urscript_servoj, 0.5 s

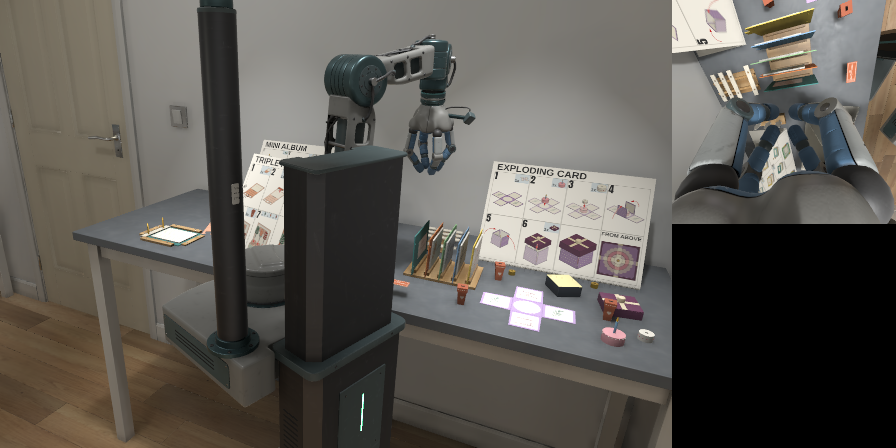R joints 116 -18 -3 92 -33 83 -118, 1 -481 293, 5 -13 -99, 59 80 -8, 25, tips 0 -22 158, 22 0 158, 0 22 158, -22 0 158. Torso joints 584. Base. Camera -678 553 557, 66 -68 -33, -71 -70 3
servoj([2.0214, -0.3168, -0.0534, 1.6006, -0.5804, 1.4519, -2.0635])
rq_move(216)
set_thumb([0.000, -0.022, 0.158])
set_index([0.022, 0.000, 0.158])
set_middle([0.000, 0.022, 0.158])
set_ring([-0.022, 0.000, 0.158])
set_torso([0.584])
set_base([0.000, 0.000, 0.0000])

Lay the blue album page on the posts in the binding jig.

servoj([2.0993, -0.2164, 0.1718, 1.6058, -0.3023, 1.2129, -2.7147])
set_thumb([0.000, -0.023, 0.158])
set_base([0.000, 0.000, 0.0001])
